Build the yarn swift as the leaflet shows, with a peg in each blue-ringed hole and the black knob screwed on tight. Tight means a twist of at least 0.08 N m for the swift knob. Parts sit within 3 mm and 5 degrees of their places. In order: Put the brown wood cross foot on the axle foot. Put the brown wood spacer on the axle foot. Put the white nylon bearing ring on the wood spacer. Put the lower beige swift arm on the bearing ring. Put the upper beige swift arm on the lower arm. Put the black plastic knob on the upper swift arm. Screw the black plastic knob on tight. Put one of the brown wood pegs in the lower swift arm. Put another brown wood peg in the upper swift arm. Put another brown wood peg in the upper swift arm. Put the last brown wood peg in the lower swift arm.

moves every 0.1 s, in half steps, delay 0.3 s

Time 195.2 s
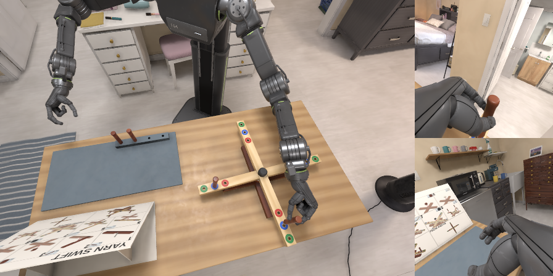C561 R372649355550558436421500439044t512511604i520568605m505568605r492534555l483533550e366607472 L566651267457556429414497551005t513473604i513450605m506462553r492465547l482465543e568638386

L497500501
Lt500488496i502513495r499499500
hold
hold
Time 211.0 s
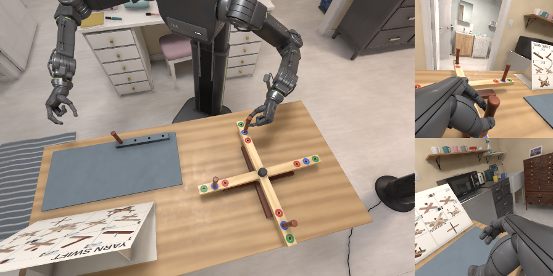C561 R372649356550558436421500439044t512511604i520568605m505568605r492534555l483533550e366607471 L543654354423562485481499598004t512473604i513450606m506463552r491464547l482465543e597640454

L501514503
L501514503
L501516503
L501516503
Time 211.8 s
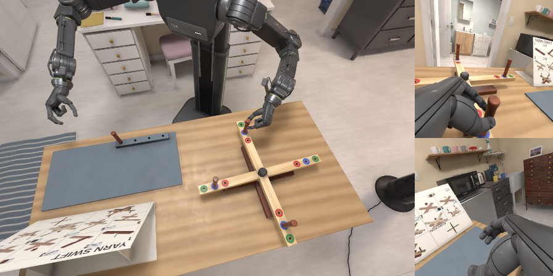C561 R372649356550558436421500439044t512511604i520568605m505568605r492534555l483533550e366607471 L543659354423562486481498598004t513473604i513450606m506463552r491464547l482465543e596641454

hold
Lt501493498i501506498
Lt500498500i500502500
Lt500501500i500499500
Lt500502500i500499500
Lt500502500i500498500
Lt500502500i500498500
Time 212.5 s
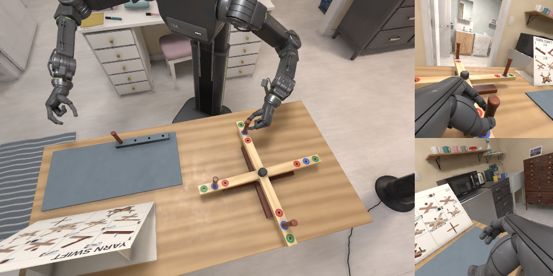C561 R372649356550558436421500439044t512511604i520568605m505568605r492534555l483533550e366607471 L543660354423562486481499598006t513474605i513449606m506463552r491464547l482465543e596641455

Lt500505500i499494500m500500502r500500501l500500501
Lt500503500m500501503r500502505l500500503
Lm500501507r500501504l500501503
Lr500502504l501502505
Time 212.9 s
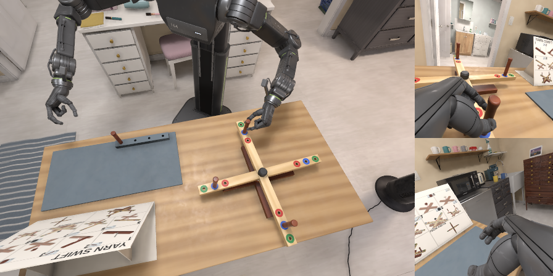C561 R372649356550558436421500439044t512511604i520568605m505568605r492534555l483533550e366607471 L543660354423562486481498598009t513477605i513447606m506463552r491464547l482465543e596641455

Lm500500503r500501504
Lm500500502r500501504l500500502
Lm500500502r500500502l500500501
Lr500500501l500500501
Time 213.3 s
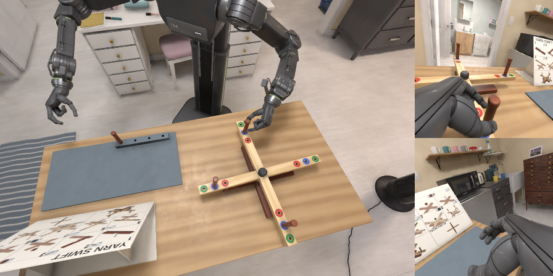C561 R372649356550558436421500439044t512511604i520568605m505568605r492534555l483533550e366607471 L543660354423562486481498598014t512479605i512442606m506464559r491466552l482466547e596641455

L506494502t500502500i500498500m500500502
L519482505t500503500r500500501
L533466508
L540450508500502500500
L526438505500506500500e505494493
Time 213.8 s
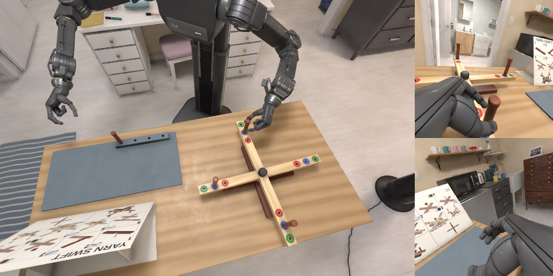C561 R372649356550558436421500439044t512511604i520568605m505568605r492534555l483533550e366607471 L544659354423562486481498598015t512480605i512441606m506464561r491467555l482467549e596641455

L491430497499512502500e503504467
L447428487499516502500
L401434479499518502500
L366444477499518502500
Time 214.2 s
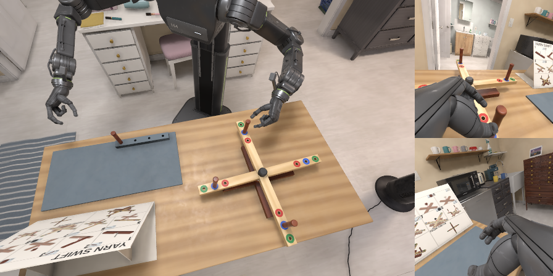C561 R372649356550558436421500439044t512511604i520568605m505568605r492534555l483533550e366607471 L549652355423562487482498598018t512482605i512440606m506464562r491467555l482467550e598639456

L342462479499516502500
L332480483499512502500
L328500488
L328518493497502501500
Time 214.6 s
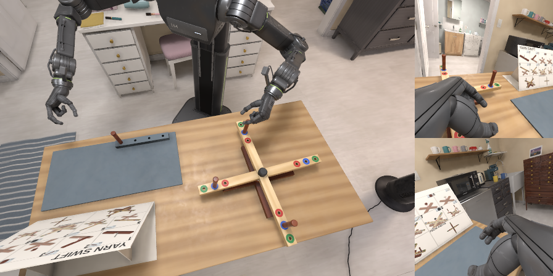C561 R372649356550558436421500439044t512511604i520568605m505568605r492534555l483533550e366607471 L533642352422562495492498600018t512482605i512440606m506464562r491467556l482467550e599638444

L330532498497498501500e425546379
L332540500497496501500
L330546504497496501500
L325546507497496501500
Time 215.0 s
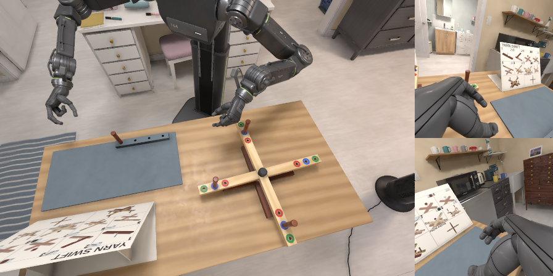C561 R372649356550558436421500439044t512511604i520568605m505568605r492534555l483533550e366607471 L506643349421562498496498600018t512482605i512440606m506464562r491467556l482467550e598636422

L323548508
L320546509497496501500
L321544512497496501500
L321540513497494501500
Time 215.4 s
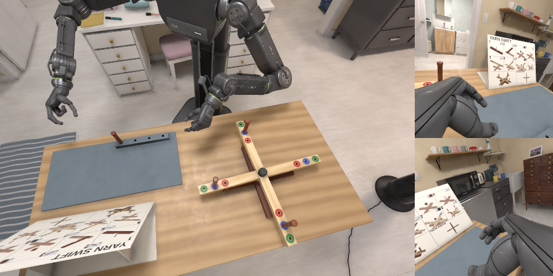C561 R372649356550558436421500439044t512511604i520568605m505568605r492534555l483533550e366607471 L480651349421561495493498600018t512482605i512440606m506464562r491467556l482467550e579651408

L321536513497490501500e320536503
L323532512497488501500e330514498
L332530511497486501500e349492481
L350526509498488499500e374474471
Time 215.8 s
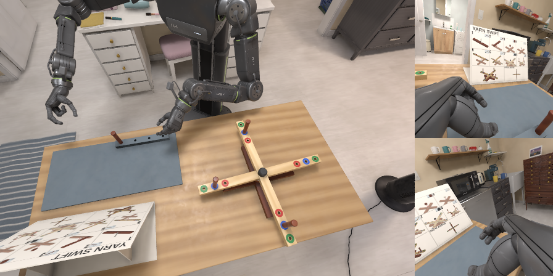C561 R372649356550558436421500439044t512511604i520568605m505568605r492534555l483533550e366607472 L453658349421561493490499599018t512482605i512440606m506464562r491467556l482467550e551663405

L381524506498490499500e400474476
L416520501
L452514502
hold
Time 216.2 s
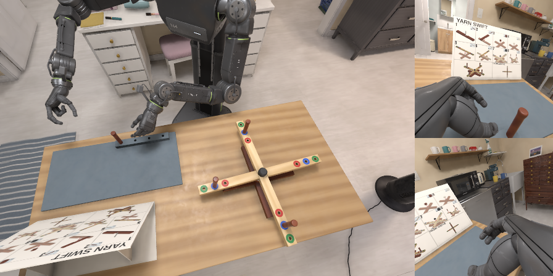C561 R371649356550558436421500439044t512511604i520568605m505568605r492534555l483533550e366607472 L427663350422561487483500599018t512482605i512440606m506464562r491467556l482467550e527664403

hold
hold
hold
L490508498
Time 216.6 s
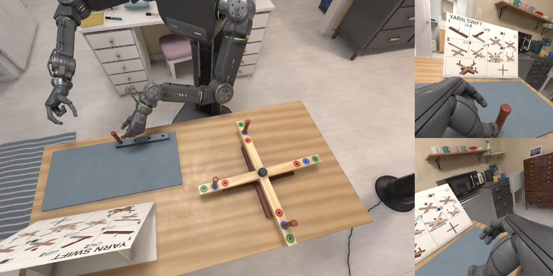C561 R371649356550558436421500439044t512511604i520568605m505568605r492534555l483533550e366607472 L419665350422561485481500598018t512482605i512440606m506464562r491467556l482467550e518661402

L478516496
L468524495
L466526494
L470524495
L475520497
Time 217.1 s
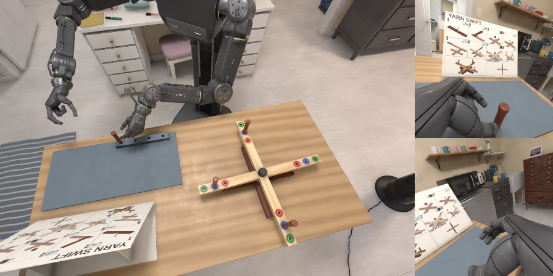C561 R372649356550558436421500439044t512511604i520568605m505568605r492534555l483533550e366607472 L417667350422561485481500598018t512482605i512440606m506464562r491467556l482467550e517661402

L485512499
hold
hold
hold
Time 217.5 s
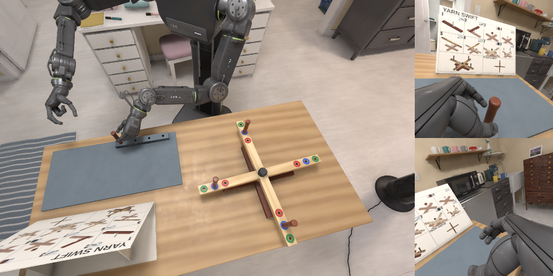C561 R371649356550558436421500439044t512511604i520568605m505568605r492534555l483533550e366607472 L412671349422561485481500598018t512482605i512440606m506464562r491467556l482467550e512660403

L502498501
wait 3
L504498499
hold
hold
L504498499
L506498500t500496500i500506500
Lt500493500i500508500
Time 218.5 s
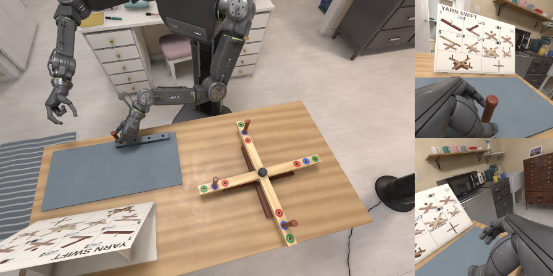C561 R371649356550558436421500439044t512511604i520568605m505568605r492534555l483533550e366607472 L411672348422561485481500598018t512482605i512440606m506464562r491467556l482467550e511660403

Li501508500
Lt500495500i501506499
Lt500495500
Lt500499499i500504499
Lt501494498i501508498r500500499
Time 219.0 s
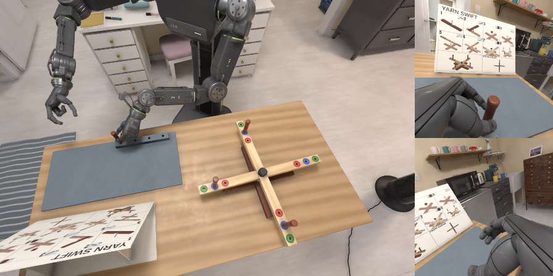C561 R372649356550558436421500439044t512511604i520568605m505568605r492534555l483533550e366607472 L411671348422561485481500598009t512477605i513446606m506464562r491467556l482467550e511660403

Lt501490497i502513496m500500498r500500497l500500498
L502496501t501486496i502514495m500500497l501500498
L502490501
L502480501t501486496m500500497r500500498l501499498
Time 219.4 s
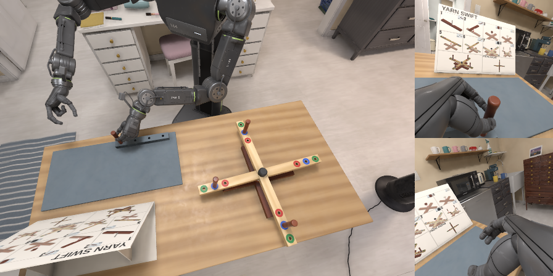C561 R371649356550558436421500439044t512511604i520568605m505568605r492534555l483533550e366607472 L411672348422561485481500598005t513475604i513450605m506464562r491467555l482467550e511660403

L502468501r500500498l500500498
L504458501m500500497r500500498l500500498e497488486
L504456501r500500498l500500498e495488485
L504460501e495488485
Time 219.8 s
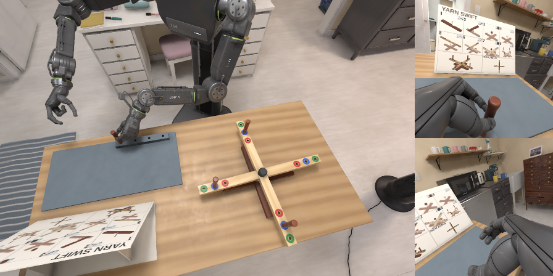C561 R371649356550558436421500439044t512511604i520568605m505568605r492534555l483533550e366607472 L411670348422561485481500598004t512475604i513451605m506464559r492467552l482466547e511660403

L502472501t502486496m500500497r500499498l500499498
hold
hold
Lm500499499r500499499l500499499
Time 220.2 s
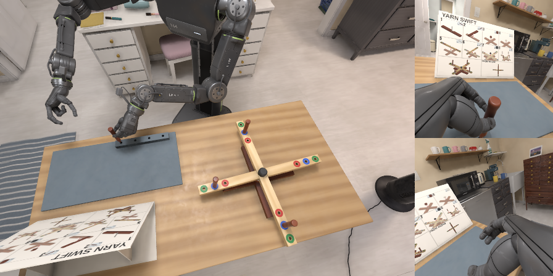C561 R371649356550558436421500439044t512511604i520568605m505568605r492534555l483533550e366607472 L411664348422561485481500598004t512474604i513451605m506464556r492467550l482466545e511658401

hold
hold
L511478500499498502500
L524460498r500499499
L558446493
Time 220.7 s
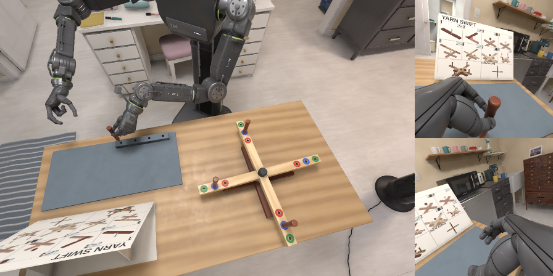C561 R372649356550558436421500439044t512511604i520568605m505568605r492534555l483533550e366607472 L411663348422561485481500598004t512474604i513451605m506463553r492465548l482465543e510658400

L593446489500498500500
L630454483500496500500e597512480
L654464480e621512482
L667476480502494501500e636508490
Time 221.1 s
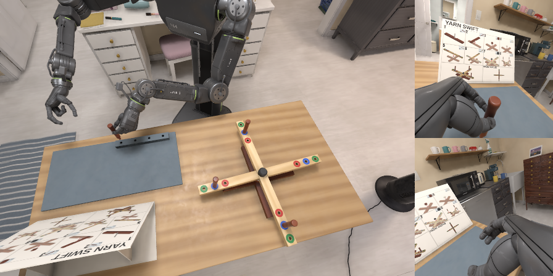C561 R371649356550557436421500439044t512511604i520568605m505568605r492534555l483533550e366607472 L416657347422560484480500598005t512474604i513451605m506463553r492464547l482465543e512658399

L671484479500492500500e642504501
L673488480500490500500e643496510
L675490481500486500500e644490519
L675490481500482500500e642482526
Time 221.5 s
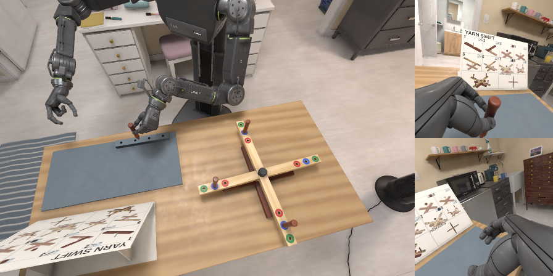C561 R372649356550558436421500439044t512511604i520568605m505568605r492534555l483533550e366607472 L439652344422560482478499597005t512474604i513451605m506463553r492464547l482465543e529660397

L675490481500480500500e639474534
L675490481500476500500e634466540
L673490480500474500500e630460547
L673490482501472498500e623452553
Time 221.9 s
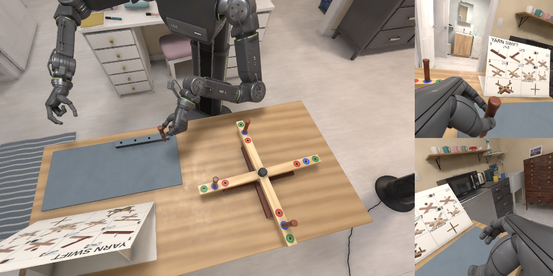C561 R372649356550558436421500439044t512511604i520568605m505568605r492534555l483533550e366607472 L466650341423560476470499595005t512474604i513451605m506463553r492464547l482465543e552659400

L673490482501470498500e617448560
L673492482501468498500e606448566
L673492482500468500500e592452574
L673492482500468500500e575460581
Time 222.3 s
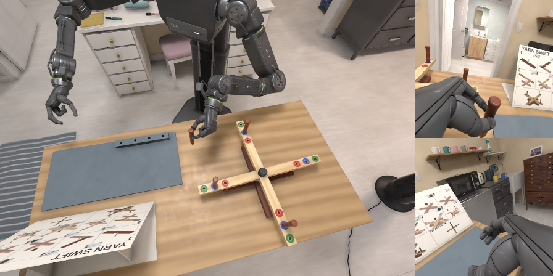C561 R372649356550558436421500439044t512511604i520568605m505568605r492534555l483533550e366607472 L493649337427560467457499590005t512474604i513451605m506463553r492464547l482465543e573654407

L673492480500466500500e558470581
L673494480500466500500e541478579
L675494481498464499500e528486574
L675494481499462497500e521492565
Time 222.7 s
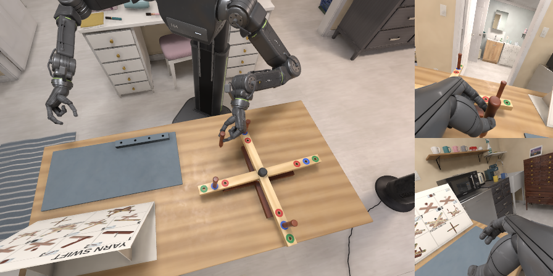C561 R372649356550558436421500439044t512511604i520568605m505568605r492534555l483533550e366607472 L520648334433560455443498582005t512474604i513451605m506463553r492464547l482465543e589646418

L675496481499462497500e514494556
L675496481500460500500e508496543
L675496481500460500500e505498534
L675498481500458500500e503498522
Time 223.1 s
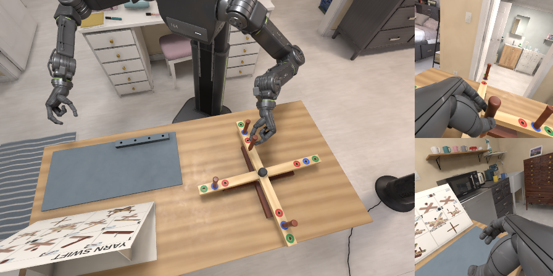C561 R372649356550558436421500439044t512511604i520568605m505568605r492534555l483533550e366607471 L547647330443560444429498570005t512474604i513451605m506463553r492464547l482465543e595643431

L673502482500456500500e500500511
L663512485500456500500e499504504
L645522487500460500500e495508496
L610532491500468500500e491512495
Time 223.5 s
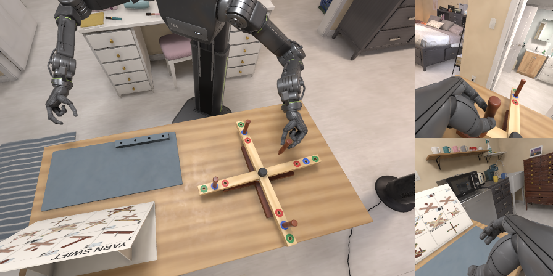C561 R372649356550558436421500439044t512511604i520568605m505568605r492534555l483533550e366607471 L575646326455560434416498555005t512474604i513451605m506463553r492464547l482465543e596642437

L574538495500476500500e489514496
L541530498
L521518501
hold
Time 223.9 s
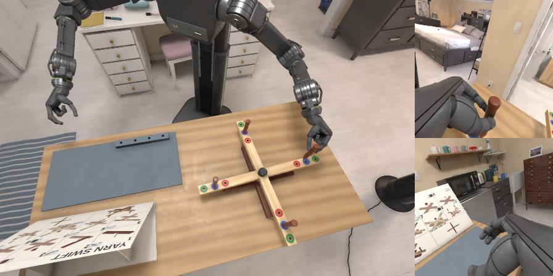C561 R372649356550558436421500439044t512511604i520568605m505568605r492534555l483533550e366607471 L596650323468560426407497537005t512474604i513451605m506463553r492464547l482465543e596643437

hold
L501500503501498498500
hold
hold
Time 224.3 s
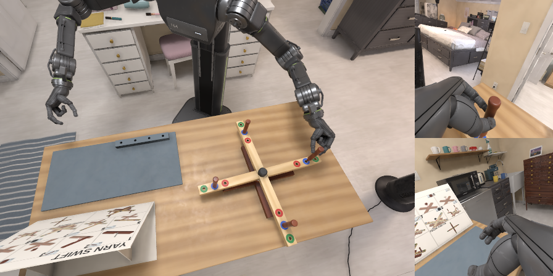C561 R372649356550558436421500439044t512511604i520568605m505568605r492534555l483533550e366607471 L600653323472560425406497533005t512474604i513451605m506463553r492464547l482465543e595644437

hold
hold
L499504502i502512496
L497508501499500502500
L497512501
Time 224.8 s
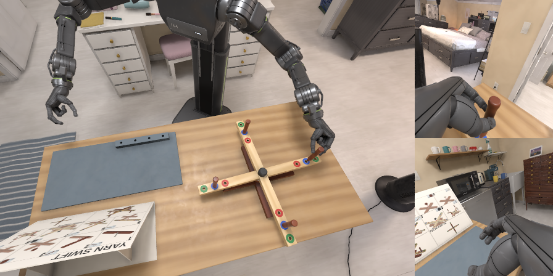C561 R372649356550558436421500439044t512511604i520568605m505568605r492534555l483533550e366607471 L600653323473560425405498532005t512474604i513451605m506463553r492464547l482465543e595644437

L497512501t502488496i502512496
L499514502t502489496i502511496
L499514502t502490497i502510497
L499514502t501491498
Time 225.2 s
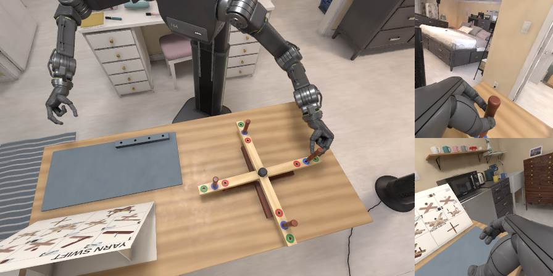C561 R372649356550558436421500439044t512511604i520568605m505568605r492534555l483533550e366607471 L600655323473560425405497532004t513474604i513451606m506463553r492464547l482465543e595645437

L499514502t502488497i502512496
L499514502
L501514503t501489497i501511496
L501512503t501491498i501509497
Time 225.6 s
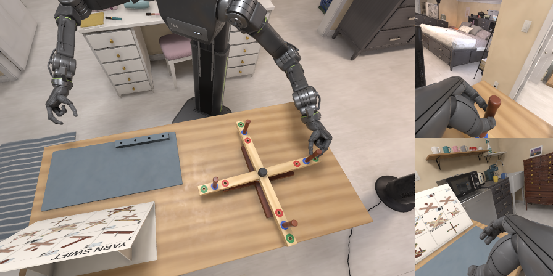C561 R372649356550558436421500439044t512511604i520568605m505568605r492534555l483533550e366607471 L600657323472560425405497532005t513474604i514451606m506463553r492464547l482465543e594646438

Lt501493498i501508497
Lt501493498i501507498
Lt501494498i500506498m500500501r500500501l501501501
Lt501493498i501507498
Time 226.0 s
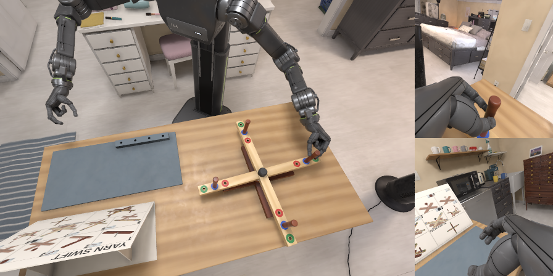C561 R372649356550558436421500439044t512511604i520568605m505568605r492534555l483533550e366607471 L600659323472560425405497532005t513474605i513451606m506463553r492464547l482465543e593647438

Lt501492498
Lt502490497i502510497
Lt501489497i501511496m500500499
L499498502t501488497i501512496r499499499l500499499
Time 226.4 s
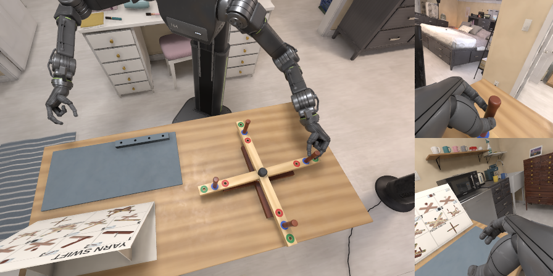C561 R372649356550558436421500439044t512511604i520568605m505568605r492534555l483533550e366607471 L600660323472560425405497532005t513474604i513450606m506463554r492464548l482465544e593647438

hold
L497498503
Lt502490497i502510497
Lt501492497i501509497
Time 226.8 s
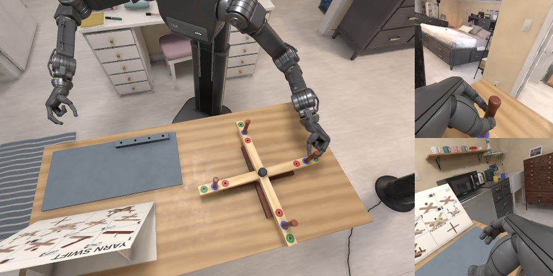C561 R372649356550558436421500439044t512511604i520568605m505568605r492534555l483533550e366607471 L600660323472560425405497532005t513474604i513451606m506463553r491464548l482465543e593647438

Lt501494498i501507498m499500501r500501501l500501501
Lt501495499i501506498m499500502
Lt501492498i501508497r500501502l500501502
L502498501t501489497i502510496r500500501l501500500
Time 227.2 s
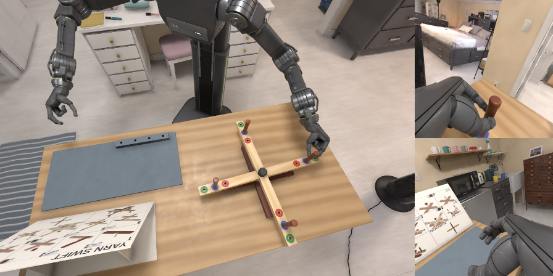C561 R372649356550558436421500439044t512511604i520568605m505568605r492534555l483533550e366607471 L599660323473560425405497532005t513474604i513451606m506463553r491464547l482464543e593647438

L503498492i502510497m500500499r500499499
L505498485t501486496i502512496l500500499
L506498479t502485495i502513495
L506500479t502486496m500499499r500500499l500500499
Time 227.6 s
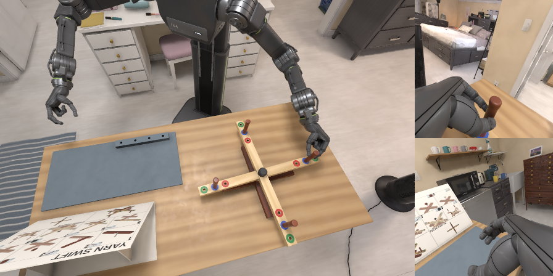C561 R372649356550558436421500439044t512511604i520568605m505568605r492534555l483533550e366607471 L599660323472560425405497532005t513475604i513451605m505463555r491465549l482465544e593647438

L504498484t502488496i502513495
hold
L500498506e506494502
L498498516
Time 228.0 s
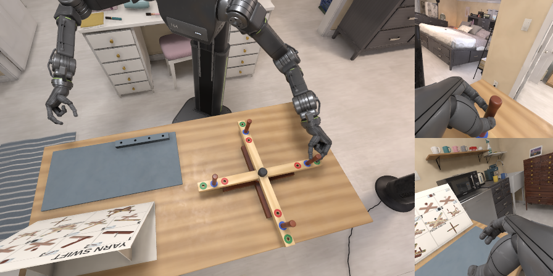C561 R372649356550558436421500439044t512511604i520568605m505568605r492534555l483533550e366607471 L600660319472560425405497532005t513474604i514451606m505462553r491464547l482465543e593647435

Lt501486496
hold
hold
L500498500
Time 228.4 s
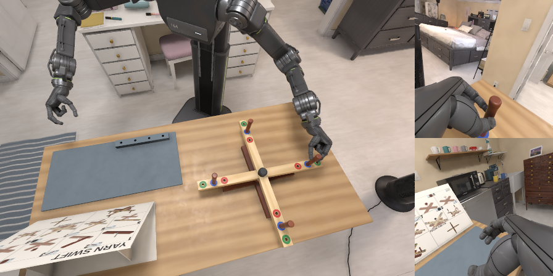C561 R372649356550558436421500439044t512511604i520568605m505568605r492534555l483533550e366607471 L600660319472560425405497532005t513474604i513451605m505462553r491464547l482465543e593646435

hold
hold
Lt502488497i502512496
hold
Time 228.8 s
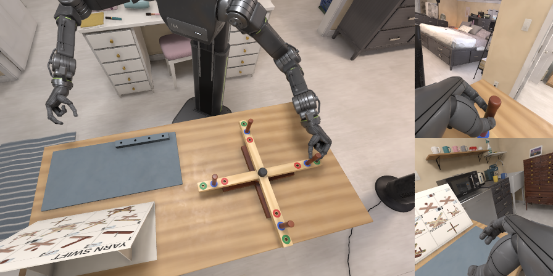C561 R372649356550558436421500439044t512511604i520568605m505568605r492534555l483533550e366607471 L600660320472560425405497532005t513474604i513451605m505462553r491464547l482465543e594646436

hold
L498500510t501490497i501511496
L496500518t501491497i501509497
L496498518t500493498i501508498
L498498510t501493498i501507498m500501501r500500501l500500501
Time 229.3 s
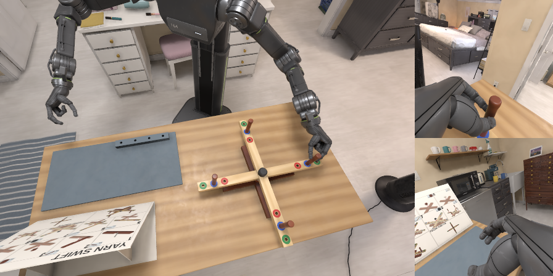C561 R372649356550558436421500439044t512511604i520568605m505568605r492534555l483533550e366607471 L600660320472560425405497532005t513474605i513451606m505462553r491464547l482465543e594646435

L501500498t501492498i501508497
L502500488t501493498m500501502
Lt501494499i501506498r500500501l501500501
L502498494t501491497i501509497
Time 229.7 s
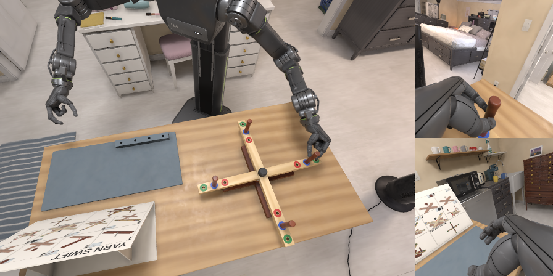C561 R372649356550558436421500439044t512511604i520568605m505568605r492534555l483533550e366607471 L600660322473560425405497532005t512474604i513451606m505462553r491464547l482465543e593647437

Lt502487496i502512496m500499500
L501498504m500499499r500500499l500500499
Lt501487496i502514495m500499498
Lt501486496r500500498
